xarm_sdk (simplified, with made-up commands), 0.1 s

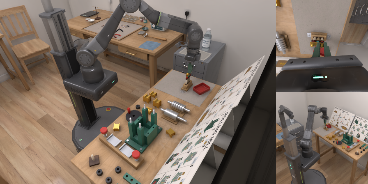R 669 192 117, 0 0 -100, -2 100 0, 12. Base. Camera 900 -751 753, -42 64 -64, 87 49 -7
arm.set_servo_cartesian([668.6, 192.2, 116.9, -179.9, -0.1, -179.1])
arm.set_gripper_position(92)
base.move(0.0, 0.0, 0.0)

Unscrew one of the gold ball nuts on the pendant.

arm.set_servo_cartesian([668.6, 192.4, 116.8, -179.8, -0.2, -169.0])
arm.set_gripper_position(0)
base.move(0.1, 0.1, 0.0)
